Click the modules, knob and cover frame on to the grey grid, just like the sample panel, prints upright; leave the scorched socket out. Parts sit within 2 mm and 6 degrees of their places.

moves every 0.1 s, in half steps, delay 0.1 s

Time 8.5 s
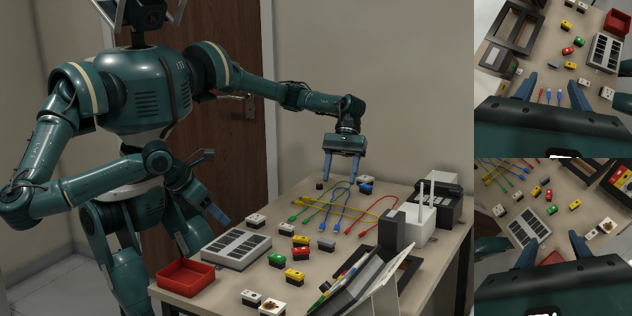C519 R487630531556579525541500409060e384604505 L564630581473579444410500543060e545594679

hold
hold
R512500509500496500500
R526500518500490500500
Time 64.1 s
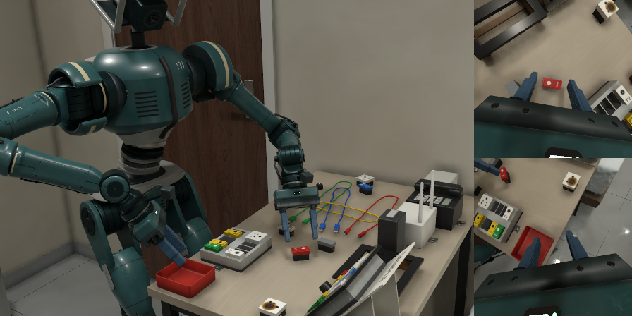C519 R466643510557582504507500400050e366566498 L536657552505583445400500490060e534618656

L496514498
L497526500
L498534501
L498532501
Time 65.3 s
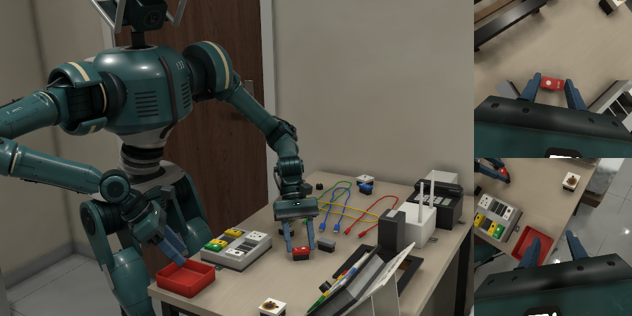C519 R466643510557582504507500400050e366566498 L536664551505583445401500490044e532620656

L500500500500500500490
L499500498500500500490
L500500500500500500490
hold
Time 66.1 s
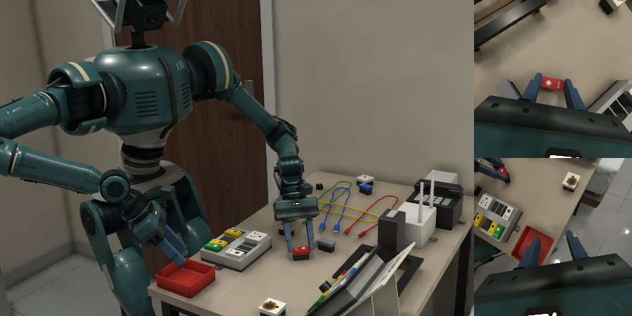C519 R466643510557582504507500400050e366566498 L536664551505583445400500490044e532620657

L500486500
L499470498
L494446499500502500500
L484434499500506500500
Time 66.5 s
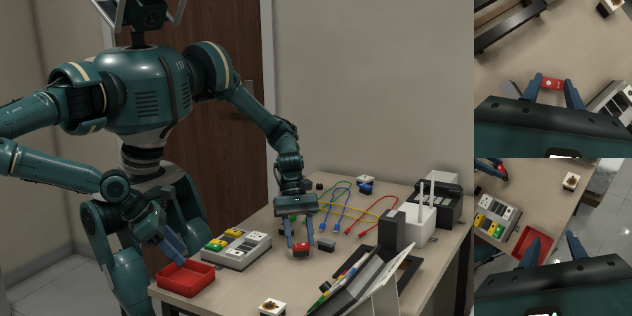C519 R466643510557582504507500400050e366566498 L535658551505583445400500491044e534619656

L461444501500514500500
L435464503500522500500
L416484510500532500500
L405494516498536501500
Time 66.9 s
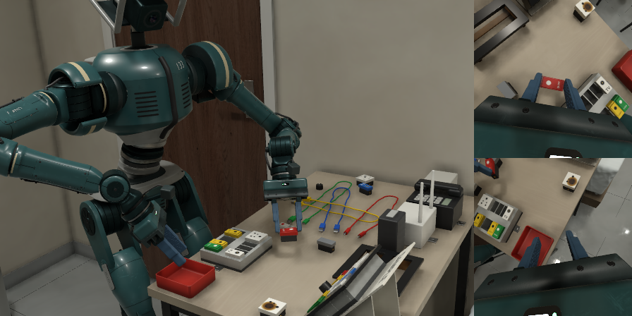C519 R466643510557582504507500400050e366566498 L523650552497583445400501506044e535618656

L407500529500538503500
L414500541501538502500
L427500556501538502500
L435502570500538500500
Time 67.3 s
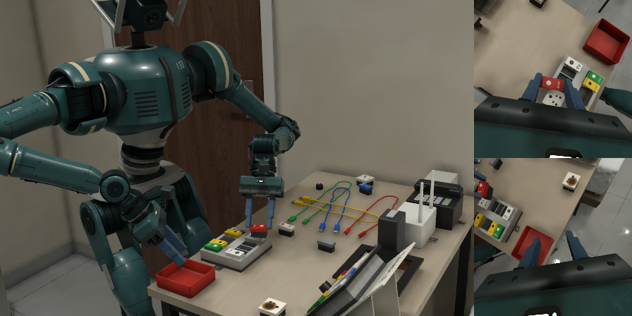C519 R466643510557582504507500400050e366566498 L505650561482583448405500532044e535617661

L445502580500536500500
L453502582501534502500
L467506564501526502500
L479512543501516502500
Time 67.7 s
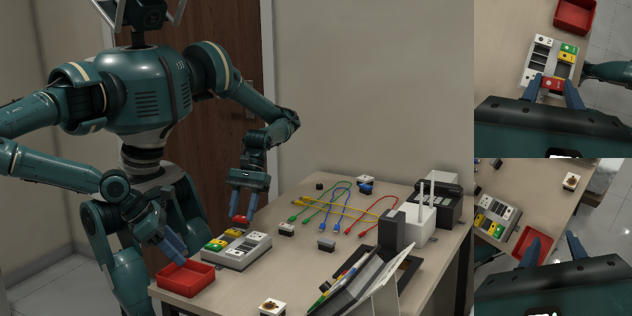C519 R466643510557582504507500400050e366566498 L496650576471583453415500553044e536611673

L490512520500508500500
L496508508
L500504500
hold
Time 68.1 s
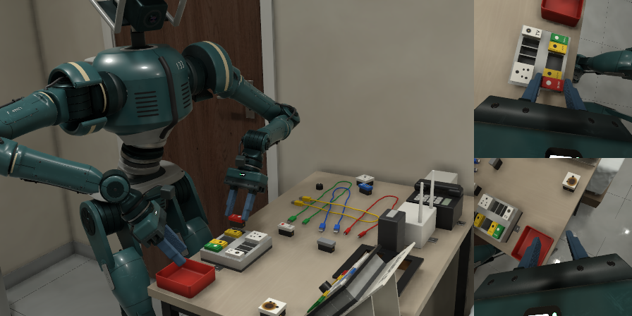C519 R466643510557582504507500400050e366566498 L494652579469583454417500556044e536611675

hold
hold
hold
hold
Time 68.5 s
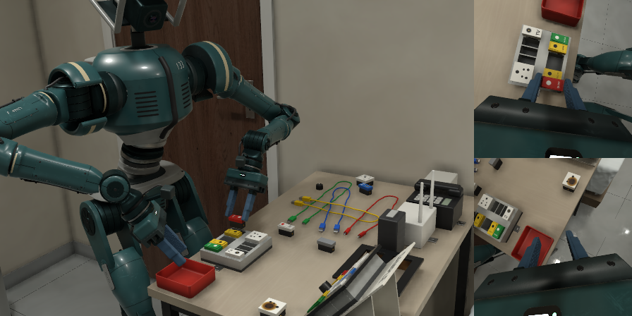C519 R466643510557582504507500400050e366566498 L494652579469583454417500556044e536611675

hold
L500510500
L500518500
L498522501
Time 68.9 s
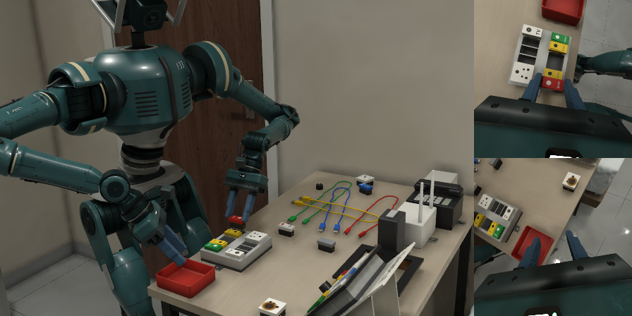C519 R466643510557582504507500400050e366566498 L494654579469583454417500556044e536611675

L498522501
L498522501
L500520500
L500514500
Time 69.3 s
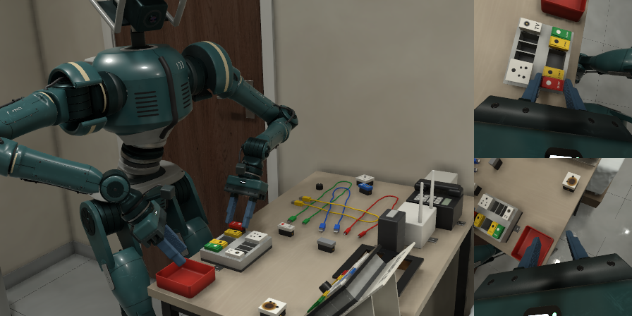C519 R466643510557582504507500400050e366566498 L494658579469583454417500556044e534612675

hold
hold
hold
L500518500
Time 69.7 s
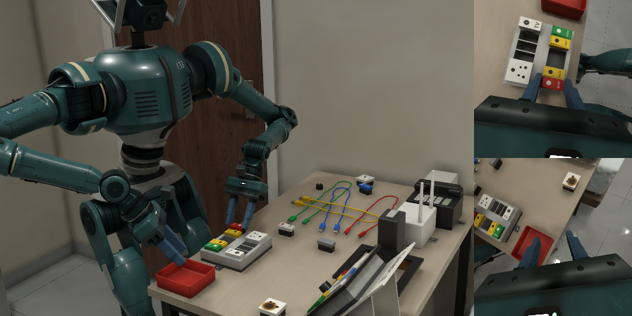C519 R466643510557582504507500400050e366566498 L494658579469583454417500556044e534612675

L500528503
L501536504
L502546506
L502546506
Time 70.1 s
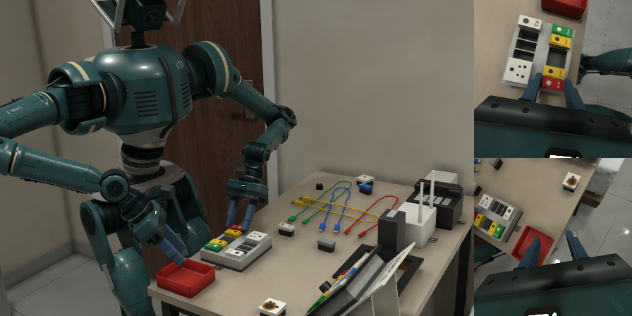C519 R466643510557582504507500400050e366566498 L494661579469582452417501556044e534612677

hold
hold
L502534506
L501524504
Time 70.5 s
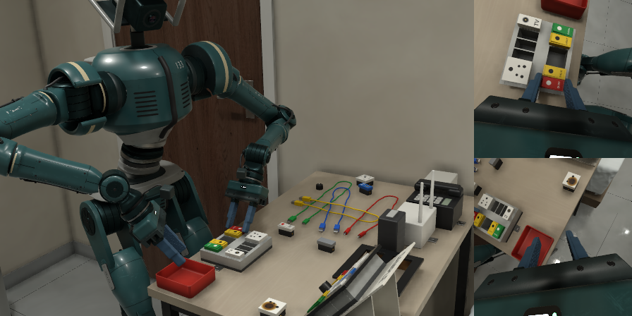C519 R466643510557582504507500400050e366566498 L494661579468581451417501556044e534612677

L501514504
L501508502
L501502502
hold
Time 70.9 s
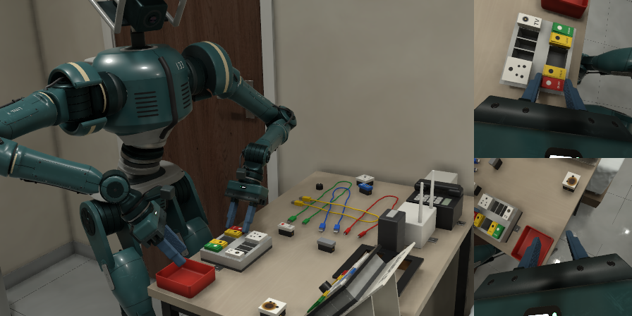C519 R466643510557582504507500400050e366567498 L494661579469582453417501556044e534613676

hold
L500498500
L500498500503500500510
hold
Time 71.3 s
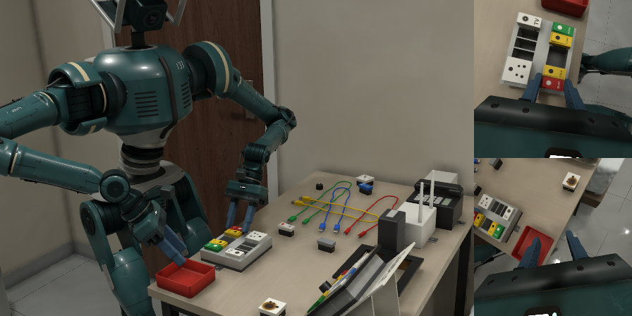C519 R466643510557582504507500400050e366566499 L494661579469583453417501556045e534613676

hold
L500498500503500500500
hold
hold
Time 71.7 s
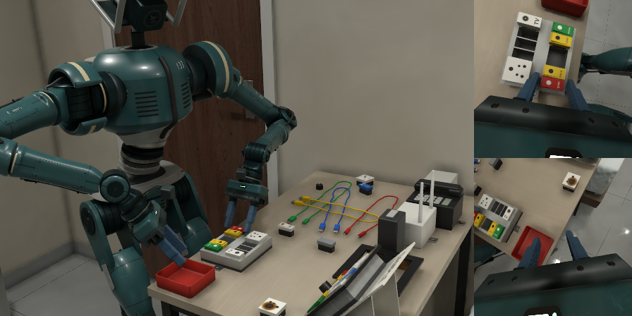C519 R466643510557582504507500400050e366566498 L494661579469583454417500556054e534613675

hold
L500486500
L501472502
L510456503500498500500
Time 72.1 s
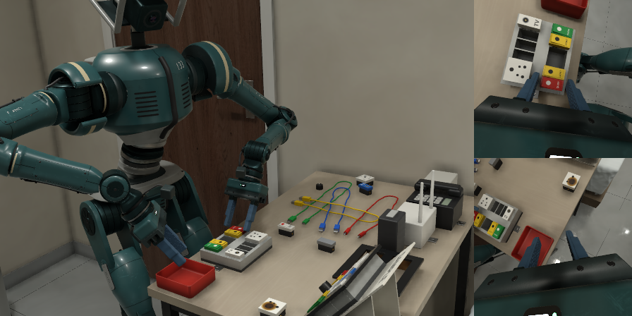C519 R466643510557582504507500400050e366566498 L494658579469583454417500556054e535612675

L521452505500494500488
L549466513500488500500
L575486521500482500488
L599498529500476500500
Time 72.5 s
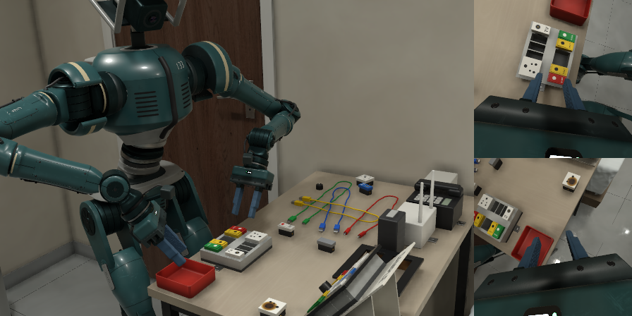C519 R466643510557582504507500400050e366566498 L504651581473584452413500549036e538605680

L608500532498472501500
L612500534498472501500
L611502533500472500500
L611502533500472500500
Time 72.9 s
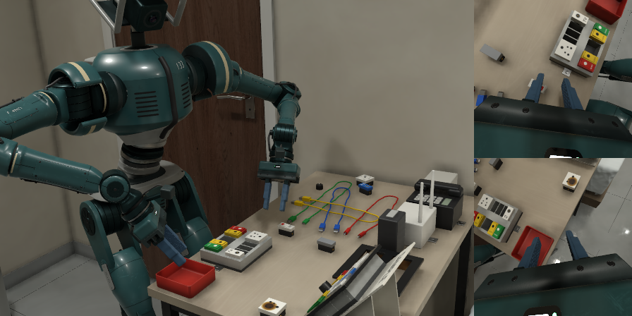C519 R466643510557582504507500400050e366566498 L526651588482583447405500531036e539592691

L611502533500470500500
L610502535499470498500
L608500539499472498500
L600500548500472500500
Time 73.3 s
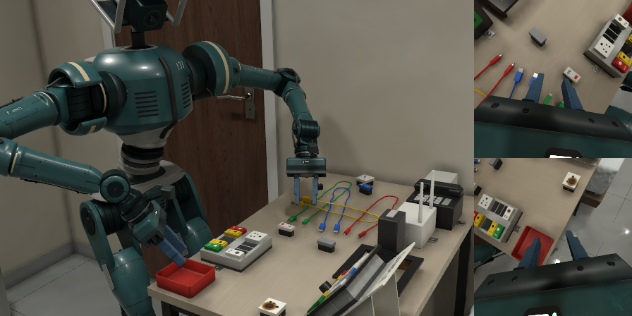C519 R466643510557582504507500400050e366566498 L549651595494583444401500511036e539582696

L594500557500472500500
L587502568500472500500
L580500578502472499500
L573500585502472499500
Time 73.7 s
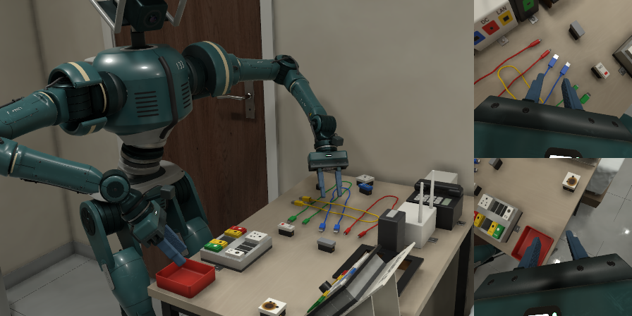C519 R466643510557582504507500400050e366566498 L568651608505583444400500491036e539570700

L568500592499472498500
L566502596499472498500
L566500596500472500500
L566500596500472500500
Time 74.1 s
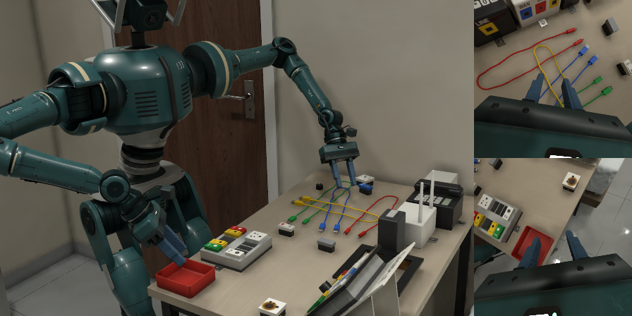C519 R466643510557582504507500400050e366566498 L582651627516582446404500471036e537557702

L566500596500472500500
L564502594500472500500
L561506589500472500500
L549518573500478500500
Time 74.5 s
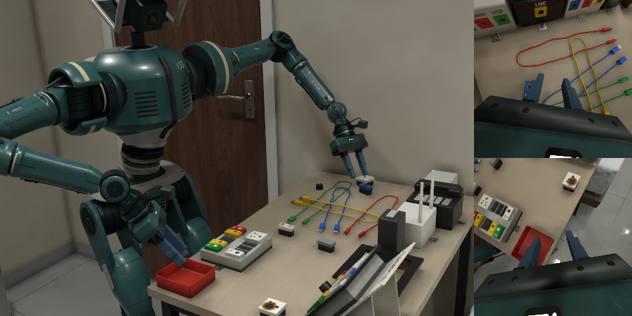C519 R466643510557582504507500400050e366566498 L596651647527582450412500452036e535555703

L535526554500484500500
L519526529500490500500
L508518511
hold
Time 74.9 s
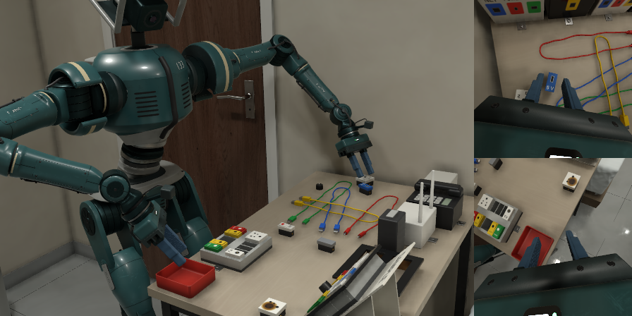C519 R466643510557582504507500400050e366566498 L601656654531582452416500445036e535559703

hold
hold
hold
hold
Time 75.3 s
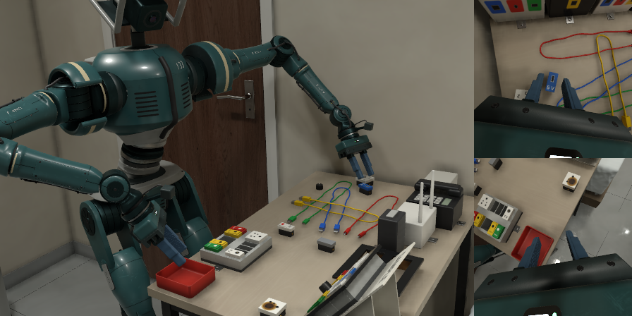C519 R466643510557582504507500400050e366566498 L601656654531582452416500445036e535559703

L500506497500504500500
L502516493500506500500
L501528492500506500500
L502534493
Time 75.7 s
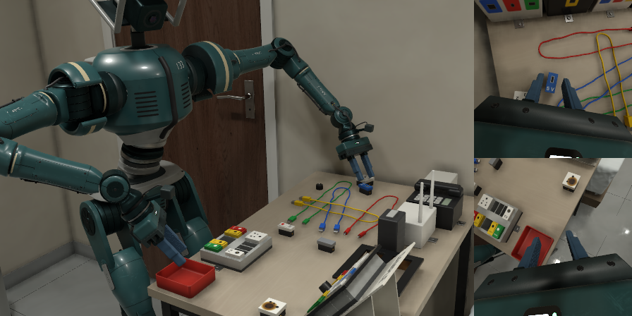C519 R466643510557582504507500400050e366566498 L601659653530582451415500448036e536562703

L500530497
L500522500
hold
hold
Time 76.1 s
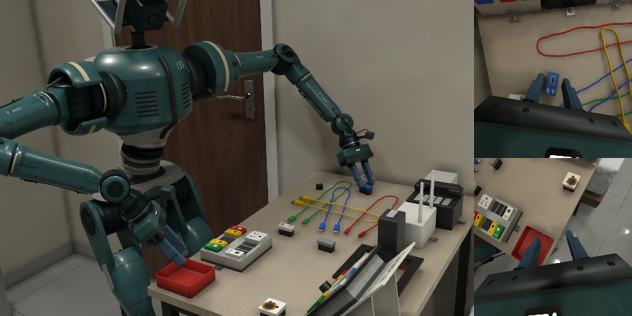C519 R466643510557582504507500400050e366566498 L601664653529582451414500448036e537566702

hold
L500500500500500500464
hold
hold
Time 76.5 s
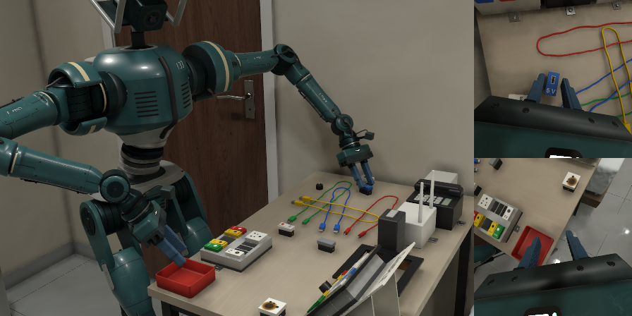C519 R466643510557582504507500400050e366566498 L601664653529582451414500448024e537566702

hold
hold
hold
hold
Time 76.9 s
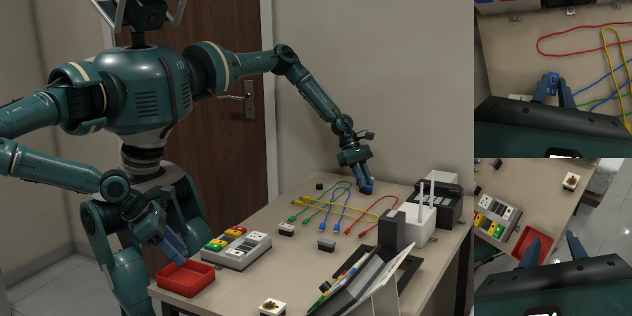C519 R466643510557582504507500400050e366566498 L601664653529582451414500448021e537566702

hold
hold
hold
hold
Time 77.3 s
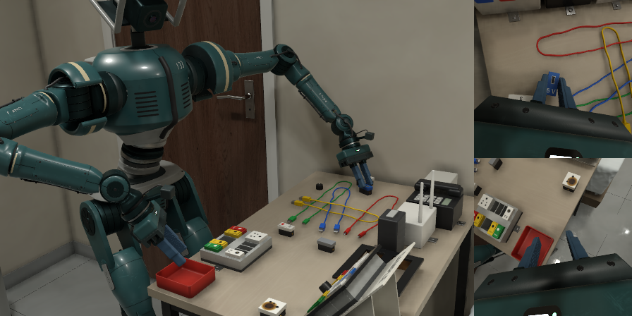C519 R466643510557582504507500400050e366566498 L601664653529582451414500448021e537566702

hold
hold
hold
hold
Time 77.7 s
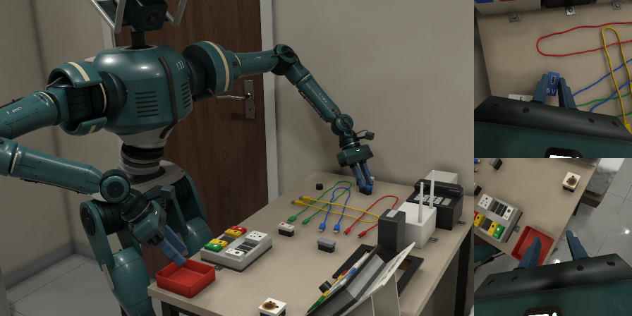C519 R466643510557582504507500400050e366566498 L601664653529582451414500448021e537566702

hold
L502498499
Le500502500
hold
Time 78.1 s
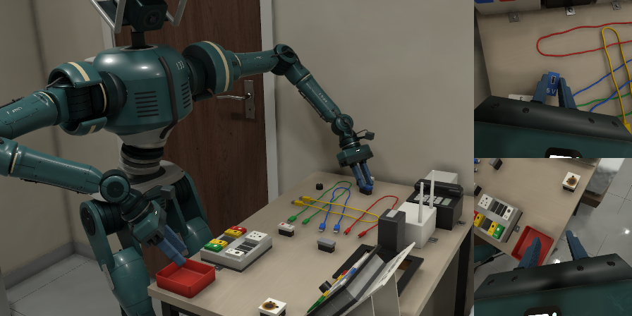C519 R466643510557582504507500400050e366567498 L602664652529582451414500448021e537566702

Le500500500
Le500500500
Le500500500
Le500500500
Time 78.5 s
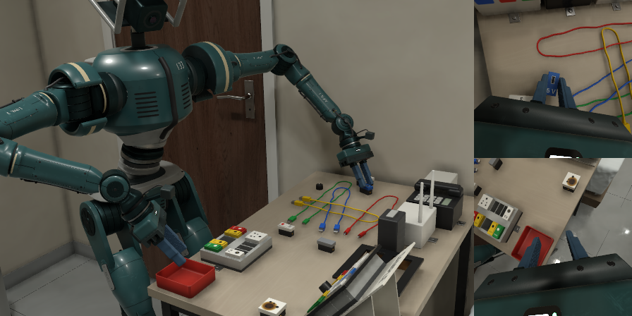C519 R466643510557582504507500400050e366567499 L601664652529582451414500448021e537566702

L501498502e500498500
L501486502
L499470498
L496440491
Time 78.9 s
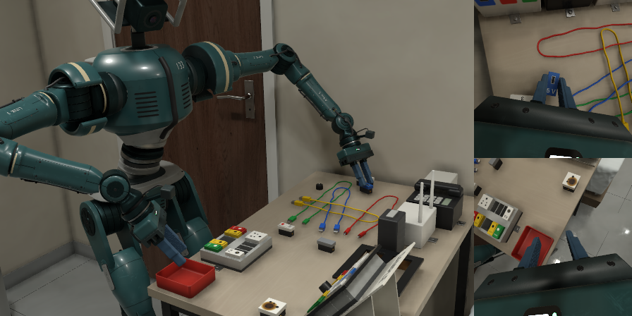C519 R466643510557582504507500400050e366567499 L602661653529582451415500448021e537563702

L491414482e473452525
L483406463500496500500e458472538
L469410438500494500500e452504546
L458428412500490500500
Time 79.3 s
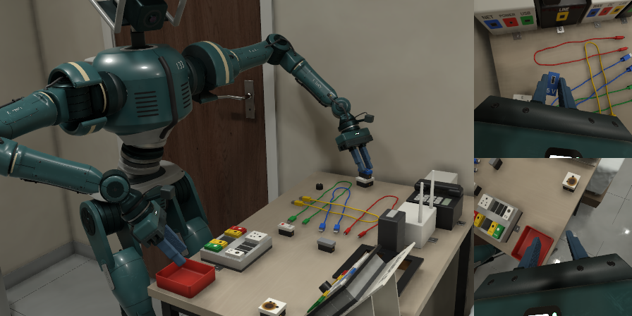C519 R466643510557582504507500400050e366566498 L598645647529582452415500447021e531557708

L449444391500488497500
L447470385500488497500
L449492394500490500500
L453498398497488500500
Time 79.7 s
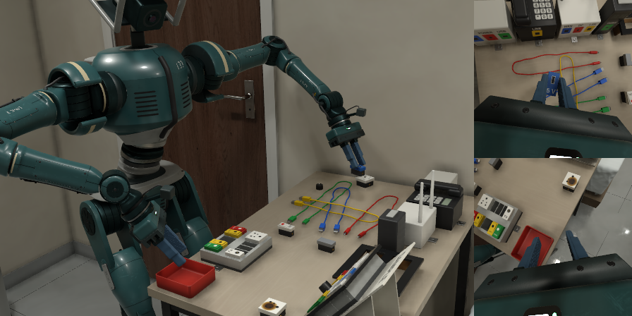C519 R466643510557582504507500400050e366566498 L587638625533583454419500441021e532560707

L450498398497488500500e539538462
L450498398499490498500e544540452
L450498398500490500500e552538439
L445498401499490498500e555524427
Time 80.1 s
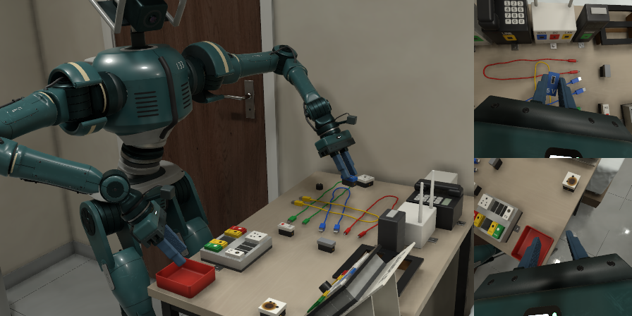C519 R466643510557582504507500400050e366566498 L576638604537582456423500436021e541567697

L438500406499490498500e555510420
L431498417500490500500
L423500425500490500500
L413500432498490501500
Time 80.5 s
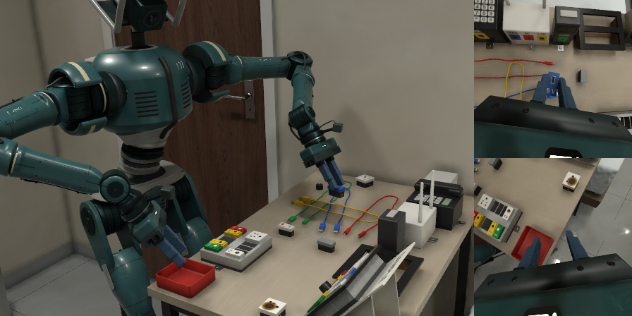C519 R466643510557582504507500400050e366566498 L561638587540582459428500430021e551571680

L405500438498490501500
L401498444500490500500e523530393
L398500446500490500500e516532384
L398498449500490500500e506534376
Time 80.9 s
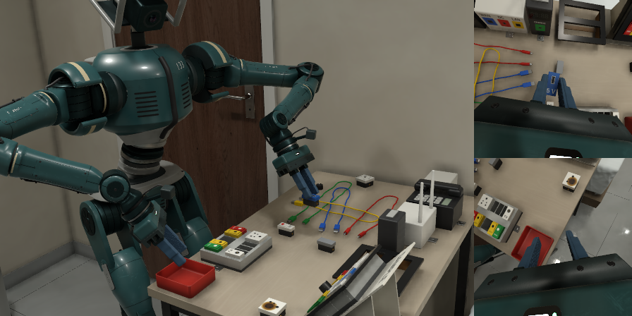C519 R466643510557582504507500400050e366566498 L541638575543582462433500426021e556577658

L396500450500490500500e494542373
L398504449500490500500e480542368
L399508447500490500500e467540368
L398522449500490500500e458524365
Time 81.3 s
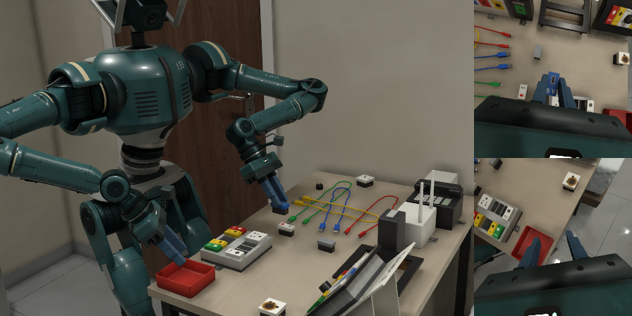C519 R466643510557582504507500400050e366566498 L520639564545582465439500421021e552586631

L402536451498492501500e449502366
L422546461497494500500e450490388
L444550471500496500500e457488418
L469542485500498500500e468494449
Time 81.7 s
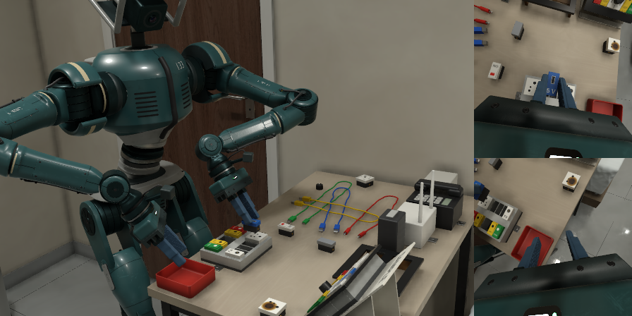C519 R466643510557582504507500400050e366566498 L503648556547582468443500418021e542585608

L488530494e485494476
L499516498
hold
hold
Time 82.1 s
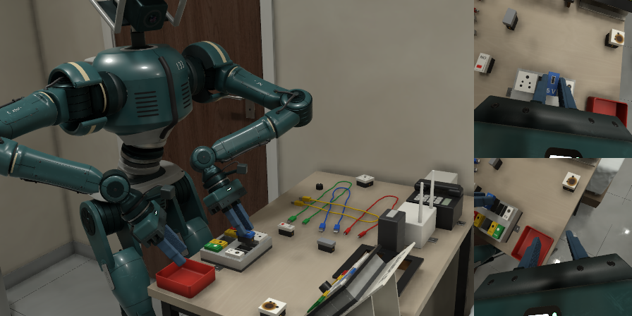C519 R466643510557582504507500400050e366566498 L501652555547582468444500417021e540585605

hold
hold
hold
hold
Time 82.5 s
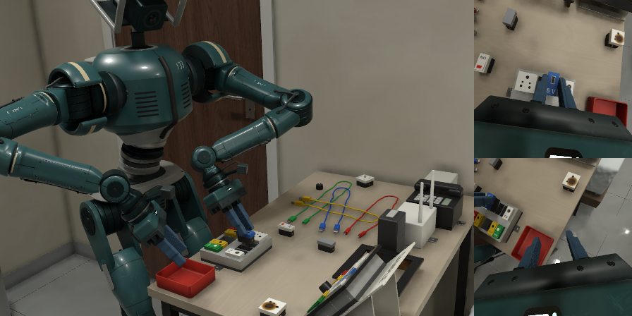C519 R466643510557582504507500400050e366566498 L501652555547582468444500417021e540585605

hold
hold
L498504501
L497508502
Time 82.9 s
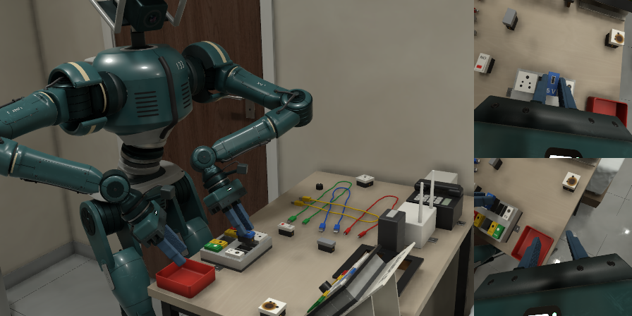C519 R466643510557582504507500400050e366566498 L501652556547582468444500417021e540585605

L495514504
L494520502
L496522501
L498522501
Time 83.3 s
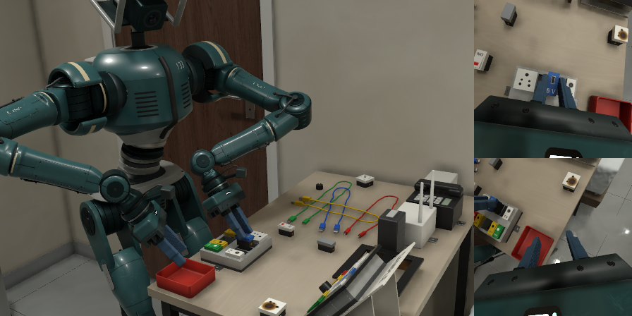C519 R466643510557582504507500400050e366566498 L500656556547582468444500417021e538587604

L500522500
L500520500
L500514500
hold
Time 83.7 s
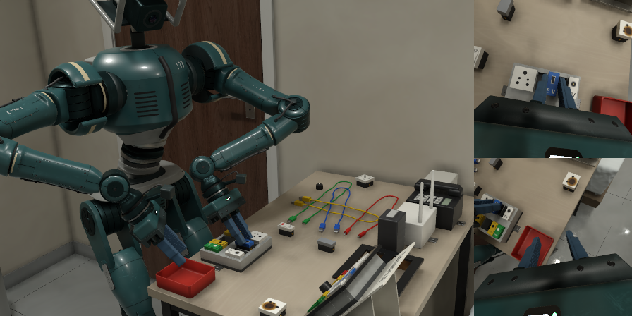C519 R466643510557582504507500400050e366566498 L500659556547582468444500417021e538589605

hold
hold
L500514500
L498526501
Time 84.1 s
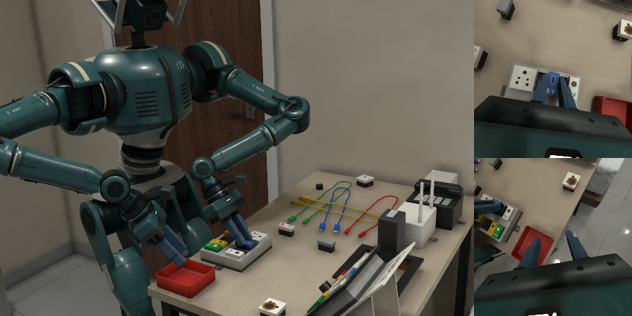C519 R466643510557582504507500400050e366566498 L500660556547582468444500417021e538590605

L497536502
L497542502
L495538504
hold
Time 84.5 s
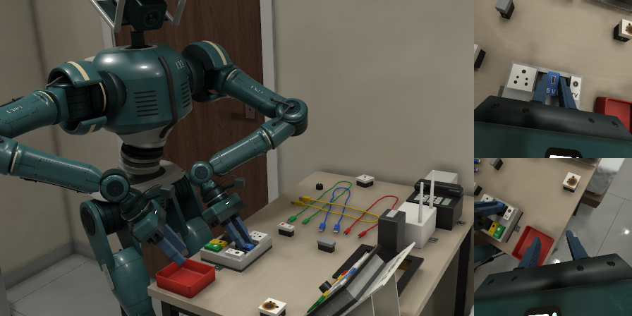C519 R466642510558582504508500400050e366566498 L500662556550580466444500417021e536592604

hold
hold
L497524502
L498514501e504496502
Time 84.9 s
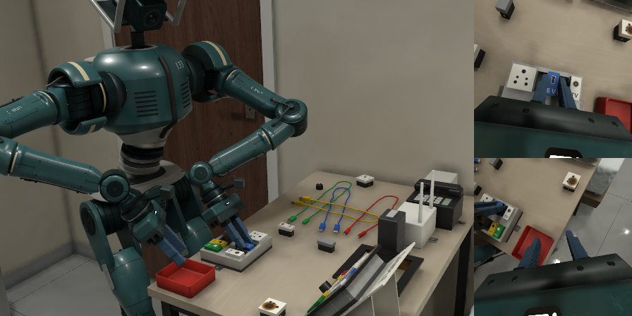C519 R466643510557582504507500400050e366566498 L500662556550580466444500417021e536592604

L498506501e506492501
L500502500
L500500500
hold
